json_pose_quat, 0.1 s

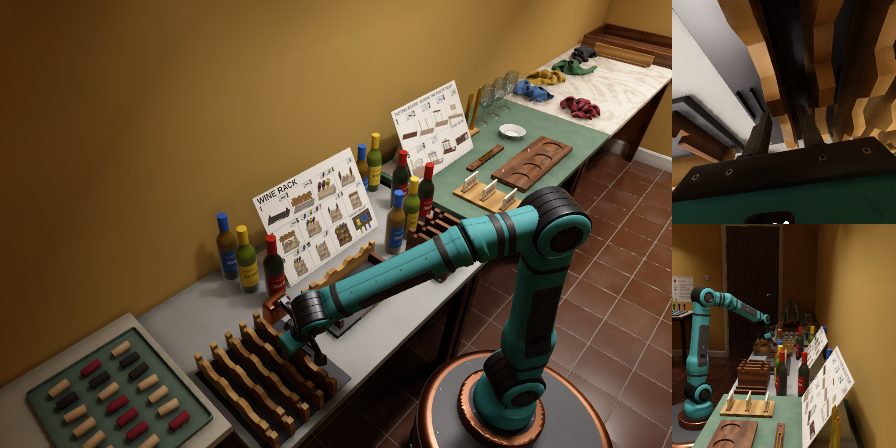R 458 492 47, 35 3 -94, -7 100 0, 36. Base. Camera -162 917 1085, 57 -52 -64, -67 -74 1
{"arm": {"position": [0.458, 0.492, 0.047], "rotation": [0.176, -0.035, 0.984, 0.007], "gripper": 0.036}, "base": [0.000, 0.000, 0.000]}

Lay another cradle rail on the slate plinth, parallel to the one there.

{"arm": {"position": [0.458, 0.492, 0.031], "rotation": [0.176, -0.036, 0.984, 0.007], "gripper": 0.000}}
